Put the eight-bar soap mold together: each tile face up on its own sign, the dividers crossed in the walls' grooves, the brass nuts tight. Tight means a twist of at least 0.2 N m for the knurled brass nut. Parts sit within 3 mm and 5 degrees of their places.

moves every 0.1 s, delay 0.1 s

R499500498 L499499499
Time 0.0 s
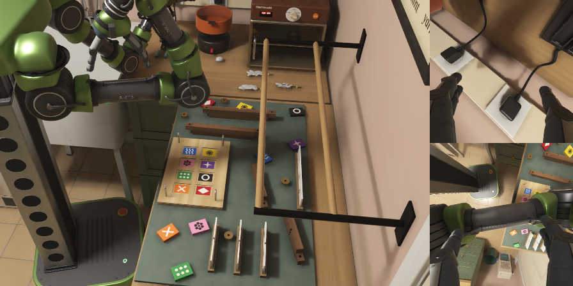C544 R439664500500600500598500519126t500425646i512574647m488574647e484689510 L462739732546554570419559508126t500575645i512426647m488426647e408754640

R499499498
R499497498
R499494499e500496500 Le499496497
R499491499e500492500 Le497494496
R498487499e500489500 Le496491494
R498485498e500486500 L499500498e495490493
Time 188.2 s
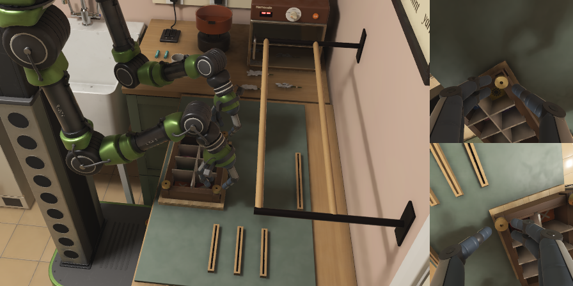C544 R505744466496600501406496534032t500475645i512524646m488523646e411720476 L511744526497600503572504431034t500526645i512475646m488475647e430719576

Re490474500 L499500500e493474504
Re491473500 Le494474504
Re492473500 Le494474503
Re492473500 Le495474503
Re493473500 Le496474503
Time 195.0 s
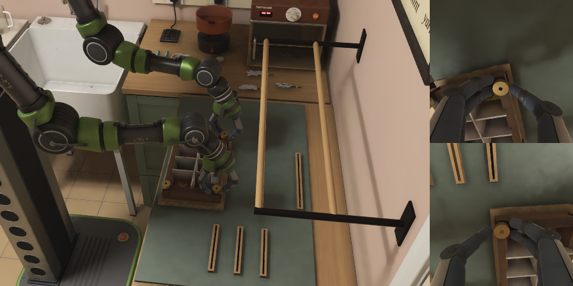C544 R504750466496600500400496507029t500477645i512522647m488522647e403685459 L511750525496600502590504456028t500523645i512478647m488478646e415684557

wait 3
L499499499
hold
L499499499
hold
hold
R500499500t500505500i500494500m500494500 Lt500495500i500506500m500505500
R500499500500502500500 L500499500500502499500
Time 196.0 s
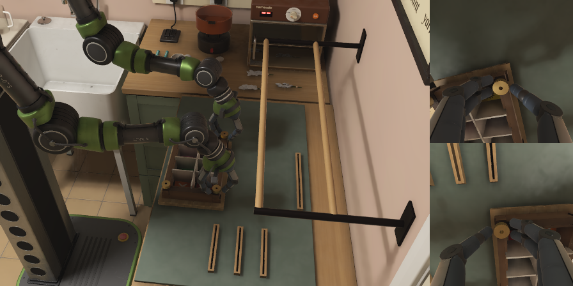C544 R504750466496600500400496507029t500477645i512522647m488522647e403685459 L511750525496600502590504456028t500523645i512478647m488478646e415684557

R500499500500506500500t500505500i500494500m500494500 L500499500500506499500t500495500i500506500
R499499500500513500500t500502499i500498499m500498499 L499499500500513499500t500498499i500502499m500501500
R499499500500526500500t500506498i500495498m500495498 L499499500500525500500t500495498i500505498m500503499
R499499500500538500500t500511496i500492497m500492497 L499499500500538500500t500494497i500507497m500504498
R499499500500549500500t500512495i500492497m500490496 L499499500500549500500t500493498m500504499
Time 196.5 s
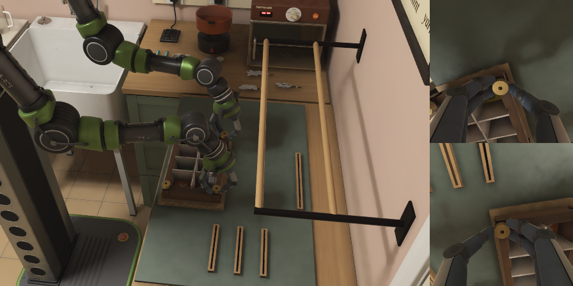C544 R504750466496600501403496525018t500481645i512516646m488517646e404684460 L511750525497600503580504441019t500519645i512482647m488483646e416684557

R499499500499556500500t500513495i500491497 L499499499499556500500t500492498i500508498m500505499
R499499500499562500500 L498499499499562500500
R498499500499566500500t500512496m500491497 L498499500499566500500
R498498500499570499500 L499499500499570500500t500491497i500509497m500506498
R498498500499572500500 L499499500499572500500t500493497i500508497m500505498
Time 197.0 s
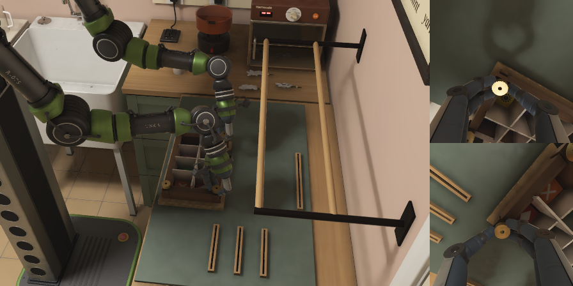C544 R504750466498600504453495588016t500482645i512515646m488516646e414680464 L511750525500600505510505401017t500518645i512483647m488484646e427679557

R499498500499573500500 L499498500499573500500t500492497
R499498500499574501500 L499498500499573500500t500491497i500509497m500506498
R499498500500573501500 L499498500500573501500t500489496i500509497m500507498
R499498500500572501500 L499498500500572501500i500510497
R499498501500571501500 L500498500501571501500
